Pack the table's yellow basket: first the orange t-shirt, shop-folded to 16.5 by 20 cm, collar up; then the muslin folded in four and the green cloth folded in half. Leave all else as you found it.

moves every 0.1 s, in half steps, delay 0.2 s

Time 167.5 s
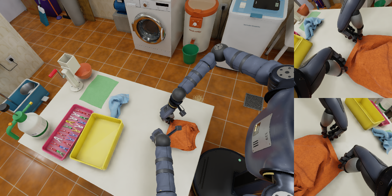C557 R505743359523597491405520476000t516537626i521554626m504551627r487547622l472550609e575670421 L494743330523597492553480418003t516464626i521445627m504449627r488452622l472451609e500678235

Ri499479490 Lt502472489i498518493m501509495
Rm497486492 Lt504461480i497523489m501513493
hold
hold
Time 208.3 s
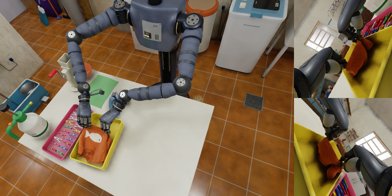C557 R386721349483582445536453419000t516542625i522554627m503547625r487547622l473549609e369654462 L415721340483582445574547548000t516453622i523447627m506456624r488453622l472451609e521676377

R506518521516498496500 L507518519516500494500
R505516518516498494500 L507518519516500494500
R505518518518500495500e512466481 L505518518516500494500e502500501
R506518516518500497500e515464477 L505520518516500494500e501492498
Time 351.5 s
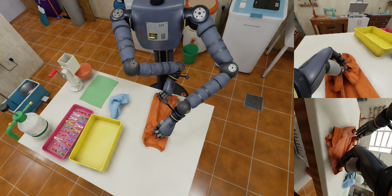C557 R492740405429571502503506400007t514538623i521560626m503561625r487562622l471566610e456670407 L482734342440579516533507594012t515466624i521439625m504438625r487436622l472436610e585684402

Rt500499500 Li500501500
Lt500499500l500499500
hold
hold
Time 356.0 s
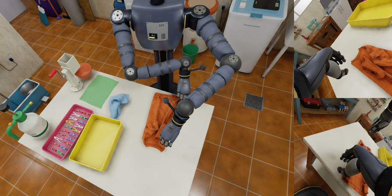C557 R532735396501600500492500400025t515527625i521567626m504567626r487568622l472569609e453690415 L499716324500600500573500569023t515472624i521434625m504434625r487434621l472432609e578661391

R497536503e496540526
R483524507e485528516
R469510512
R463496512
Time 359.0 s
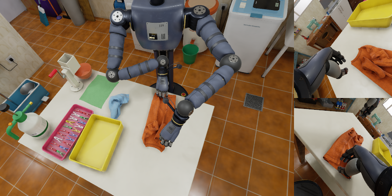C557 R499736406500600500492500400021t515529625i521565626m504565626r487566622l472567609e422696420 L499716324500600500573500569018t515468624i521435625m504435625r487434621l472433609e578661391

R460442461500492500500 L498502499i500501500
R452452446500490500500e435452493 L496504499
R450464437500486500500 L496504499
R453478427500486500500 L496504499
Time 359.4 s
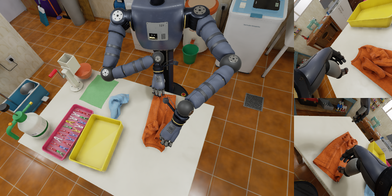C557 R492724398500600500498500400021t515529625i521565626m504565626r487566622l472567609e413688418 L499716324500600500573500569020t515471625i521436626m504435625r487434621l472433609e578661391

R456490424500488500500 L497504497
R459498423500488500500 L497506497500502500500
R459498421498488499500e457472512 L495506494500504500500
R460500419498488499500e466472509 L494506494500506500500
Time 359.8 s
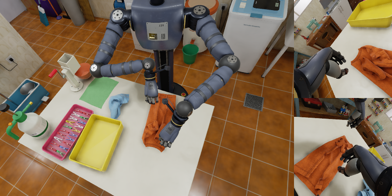C557 R482721383499600500508500400021t515529625i521565626m504565626r487566622l472567609e400681420 L498717324500600500573500569021t515471625i521436626m504435625r487434621l472433609e576661391

R462500419500488500500e473476506 L494508494500506500500
R462498419500490500500 L493508496498506499500
R464498420498490499500 L495510494498506499500
R466500419498490499500 L494510494500506500500
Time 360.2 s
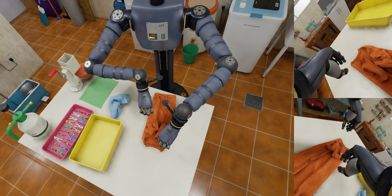C557 R473721365499600500516500401021t515529625i521565626m504565626r487566622l472567609e395676421 L496719322500600500576500565021t515471625i521436626m504435625r487434621l472433609e574663390

R466502419500492500500 L492514493500506500500
R471506418500492500500 L489518495500506500500
R478512420498492499500e520490483 L491522495500506500500
R488522429498494499500 L490524497500506500500
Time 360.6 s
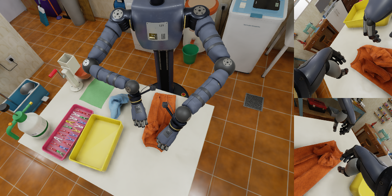C557 R466721347499600500523500403021t515529625i521565626m504565626r487566622l472567609e396674420 L495722321500600500579500562021t515471625i521436626m504435625r487434621l472433609e571665390

R497530441 L490524497500506500500
R500530458500498500500 L492520498
R502522471 L494514498
R502512486 L498508499
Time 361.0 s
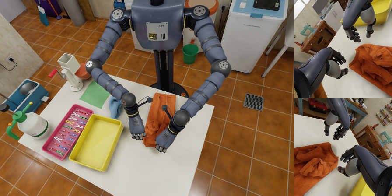C557 R464727334500600500526500404021t515529625i521565626m504565626r487566622l472567609e402674416 L493727320500600500581500559021t515471625i521436626m504435625r487434621l472433609e567668390

hold
L499498502500502500500
R499498502
hold
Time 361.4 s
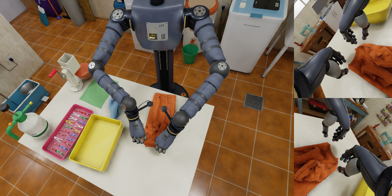C557 R465728332500600500526500404021t515529625i521565626m504565626r487566622l472567609e404675415 L492728320500600500581500558021t515471625i521436626m504435625r487434621l472433609e567668390

R500500500 L500502500
R500504500 L500504500
R501510498 L498510501
R501516498 L493516502
R501520498 L491522502
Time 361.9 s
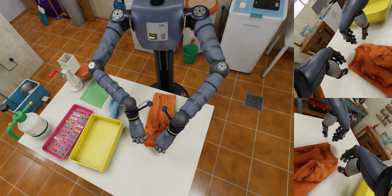C557 R464729332500600500526500404021t515529625i521565626m504565626r487566622l472567609e404675415 L492729320500600500582500558021t515471625i521436626m504435625r487434621l472433609e566669390

R501526498 L493526502
R501532496 L493530502
R501534498 L496532501
R501532498 L498532501
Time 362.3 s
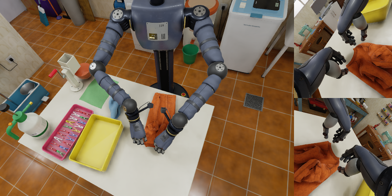C557 R465734332500600500526500404021t515529625i521565626m504565626r487566622l472567609e406678415 L491734321500600500582500558021t515471625i521436626m504435625r487434621l472433609e564672390

R501528498 L498530501e489510501
R502524501 L498526499e491506502
R502518501 L501518498
R500514500 L500512500
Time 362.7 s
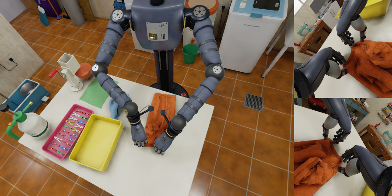C557 R465740331500600500527500404021t515529625i521565626m504565626r487566622l472567609e407681416 L490741321500600500582500558021t515471625i521436626m504435625r487434621l472433609e562674391

L500506500
hold
hold
hold
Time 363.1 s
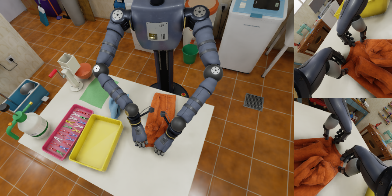C557 R465743331500600500526500404021t515529625i521565626m504565626r487566622l472567609e408682416 L490743321500600500582500558021t515471625i521436626m504435625r487434621l472433609e561675391

R500504500t500506500i500494500m500494500r500494500l500495500 L499502502t500494500i500506500m500505500r500504500l500505500
R500508500 L499506502
R500510500t500506500i500493500m500494500r500494500 L500508500t500494500i500506500m500505500r500505500l500505500
Rt500506500i500493500m500494500r500494500l501495500 Lt500495500i500506500m500505500r500505500l500505500
Rt500506499i500493499m500494499r500494500 Lt500494500i500506500m500505500l500505500
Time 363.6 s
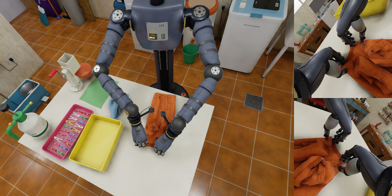C557 R465743331500600500526500404012t515533625i521560626m504560626r487561622l472563609e408682416 L490744321500600500582500558012t515467625i521441626m504439625r487438621l472437609e561676391

Rt500507499i500493499m500494499r500494500l500496500 L501506498t500494499i500507499m500505500r500505500l500505500
Rt500507499i500493499m500494499r500494500l500496500 Lt500493499i500507499m500505500r500505500l501505500
Rt500505499m500495500r500494500l500496500 L500508500t500494500i500506499m500505500r500505500l501505500
Rt500501499i500494498m500495500r500494499l500496500 Lt500499500i500506499m500505500r500505500l500505500
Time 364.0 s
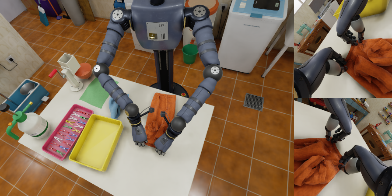C557 R465743331500600500526500404002t515536625i521553626m504554625r487554622l472558609e408682416 L490744321500600500582500558001t515462625i521447626m504445625r487443621l472443609e561676391

Rm501494500l500495500 Lt500499499m500506499r500505500l500505500
Rt501515495i499492497m501497498l500494500 Lt500495498i500504499m500501499r500506500l500504500
Rt503529489i498486494m501495496 L501508498t502481494i499510497m500503498
R500506500t505538482i497481491m501493495 Lt503468487i498516493m500506496
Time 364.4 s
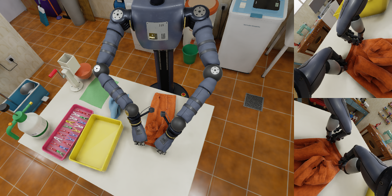C557 R465743331500600500526500404000t515536625i522549625m504549626r487547621l472553609e408682416 L490744321500600500582500558000t515463625i522449626m504450626r487450622l472449609e561676391

Lt505461480i497521490m501509495
R499506498i498478490
Rt505531483 L501508498
hold
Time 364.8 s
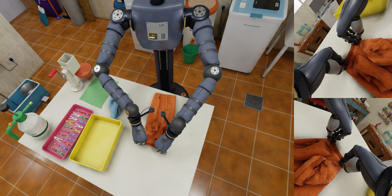C557 R465744331500600500526500404000t515544623i521551626m505548624r487547621l472549609e408682416 L490744321500600500582500558000t514460625i520448626m504450625r487453622l472451609e560676391

R500506500t505531483i496479490m500493496
hold
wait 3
R500492500498500501500 L499496502498500501500
R499478502493498502500 L501482502493498502500
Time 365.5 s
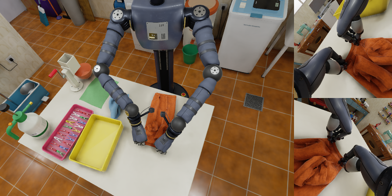C557 R465744331500600500526500404000t514547623i523549625m505548624r487547621l472549609e408682416 L490744321500600500582500558000t515459625i521449626m505449625r487453622l472451609e560676391

R501466504491498502500 L503468505491498503500
R502460507491500502500 L502460507491500503500
R503458509489500501500i496480490 L503458511491500503500
R503458511489500503500 L504458514491498503500
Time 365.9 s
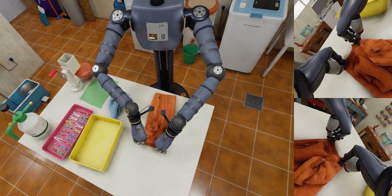C557 R465739331499600495527495404000t514547622i523549625m505548624r487547621l472549609e405681417 L490739321499600495581504558000t515459625i521448626m505449625r487453622l472451609e567673391

R504458516491498503500 L506458516489498503500
R506460516491498503500t502507498i498495498m499499500r500504500l500504500 L503460518489500503500
R503476511 L503474511
Rt503515494i498489495m499497498
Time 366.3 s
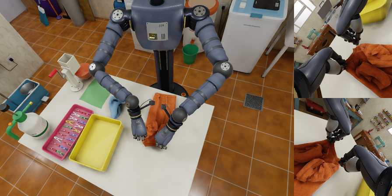C557 R466730334496599487528489405000t514547622i522550626m505548624r487547621l472549609e401679419 L491730324496599487580511558000t515459625i521448626m505450625r487453622l472451609e575670392

R500500500500500500500t502511495i499490496m500497498
Rt502507496i499492497m500499499
Rt501504498i499494498
R499500502t501500499i500497499m499501500
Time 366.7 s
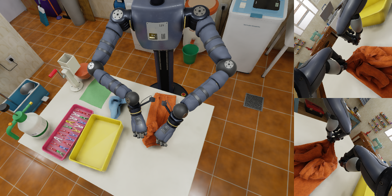C557 R466728335496599485528487405000t514547623i522552626m504549625r487551621l472553609e400679419 L491728325496599485580512558000t515459625i521448626m505450625r487453622l472451609e576669392

Rt500498500i500498499m499501501
L499500502
hold
R501502498502502499500t500496501i501502501m499504501r500503501l500503501
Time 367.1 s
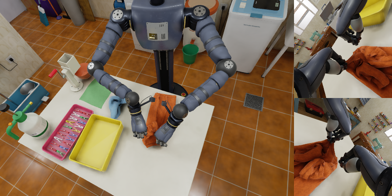C557 R466728335496599485528487405000t514545622i522552626m503550625r487551621l472553609e400679419 L491728325496599485580512558000t515459625i521448626m505450625r487453622l472451609e576669392

R501506496505502497500t500488501i502510501m499509501r500509501l499509501
R500510494507504498500t500482501i501516502m500515501r501510500l499513500
R498512491511504497500i499514501m500512500r500513500l501508499
R501516490514506496500i499508499m501509499l501507499e519492487
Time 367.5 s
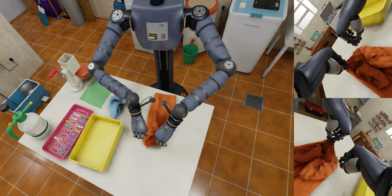C557 R466729334497599488527489404003t514538623i523557627m502556626r487556622l472559610e402679418 L491728325496599485581512558000t515459625i521448626m505450625r487453622l472451609e576669392

R502522488514506496500t501497500i498502498l501505500
R501528490511506497500m501502500
R502530494507504498500i499500499
R501530496504502499500t500500501i500499500
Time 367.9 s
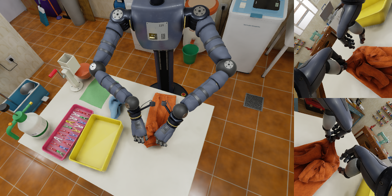C557 R466733332499600497523498403025t514526624i522567626m503567625r487567622l473568609e406679416 L491728325496599485580512558000t515459625i521448626m505450625r487453622l472451609e576669392

R501530496t501501501i500499500m501499500
R501526498
R500524500
R500518500
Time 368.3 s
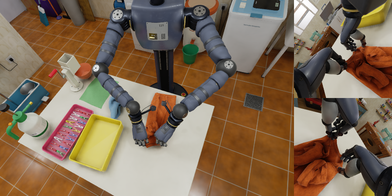C557 R466739331500600500521500402025t515527624i521567626m504567626r487567622l473569609e409681416 L491728325496599485580512558000t515459625i521448626m505450625r487453622l472451609e576669392

R500514500
hold
hold
R500500500
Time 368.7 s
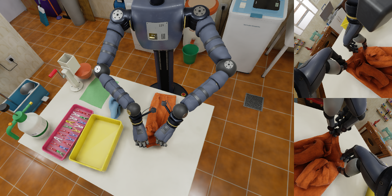C557 R466743331500600500521500402024t515527625i521567626m504566626r487567622l473569609e409683416 L491728325496599485581512558000t515459625i521448626m505450625r487453622l472451609e576669392

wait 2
Rt499500500
hold
R500504500
R500506500t500501500
R500506500
hold
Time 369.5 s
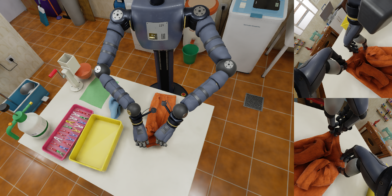C557 R467743331500600500521500402024t515527625i521567626m504566626r487567622l473569609e410683416 L491728325496599485580512558000t515459625i521448626m505450625r487453622l472451609e576669392

R500506500
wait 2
R498508499t501506500i500494500m500495500r500494500l500495500
R498510499
R498512499i500494500m500494500r500494500l500495500
Rt500506500i500493500m500494500r500494499l500495500
Rt500501500i500493500m500494500r500494500l500495500
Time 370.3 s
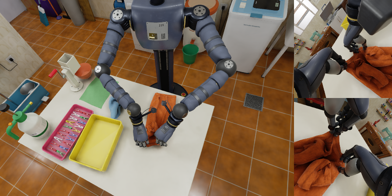C557 R467743331500600500521500402017t515529625i521562626m504562626r487562622l472565609e410683416 L491728325496599485580512558000t515459625i521448626m505450625r487453622l472451609e576669392

R498510499i500493499m500494499r500494500l500495500
Rt501501499i499492499m500494499r500495500l500495500
Rm500494499r500494500l500495500
Ri500494499m500495500r500494500l500495500
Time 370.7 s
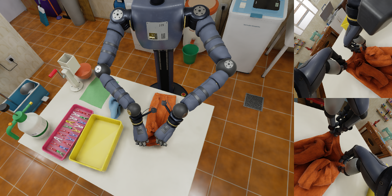C557 R467743331500600500521500402010t514530625i521554626m504556625r487555622l472559609e410683416 L491728325496599485580512558000t515459625i521448626m505450625r487453622l472451609e576669392

Ri500495499m500495500r501494500l500494500
Rm500495500l500494500
R498510499t502514497i499495498m500498499
Rt503528491i498489495m500495497
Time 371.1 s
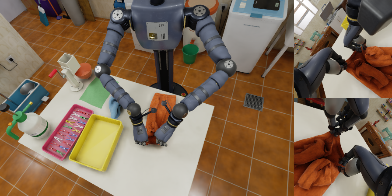C557 R467743331500600500521500402004t514529625i521548625m504549625r487548622l472552609e410683416 L491728325496599485580512558000t515459625i521448626m505450625r487453622l472451609e576669392

Rt505539483i498484491m501492494
R498510499i499483491m501492495
R496510499500500500500
R498510501m499492496
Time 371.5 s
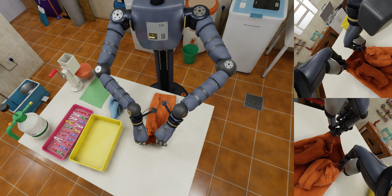C557 R467744331500600500521500402000t514534624i519547624m505548625r488547622l472549609e410683416 L491728325496599485580512558000t515459625i521448626m505450625r487453622l472451609e576669392

hold
Rm499491496
Ri497481490
hold
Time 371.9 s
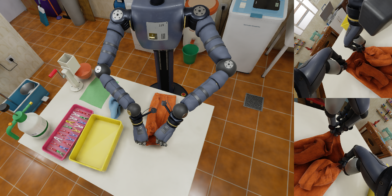C557 R467744331500600500522500402000t514537623i521548625m505547624r488547622l472549609e410683416 L491728325496599485580512558000t515459625i521448626m505450625r487453622l472451609e576669392

Rt506531485
hold
Rm501494497
R498498501498500499500
R497486503496500501500
R497474503493500502500t506530485
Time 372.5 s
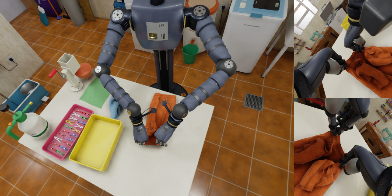C557 R467744332500600500522500402000t513540623i522548625m504544623r488547622l472549609e409683416 L491728325496599485580512558000t515459625i521448626m505450625r487453622l472451609e576669392

R498464506491500503500m501493496
R497458510489498503500
R498458512489498503500
R500458515489500501500
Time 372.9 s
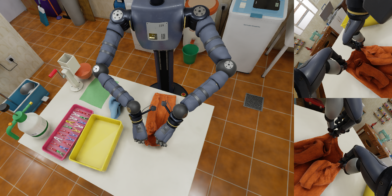C557 R466738332498600494522495403000t513541623i522549625m505545624r488547622l472549609e405682418 L491728325496599486581512558000t515459625i521448626m505450625r487453622l472451609e576669392

R505458518491500502500
R504468514493500502500
hold
R501498502
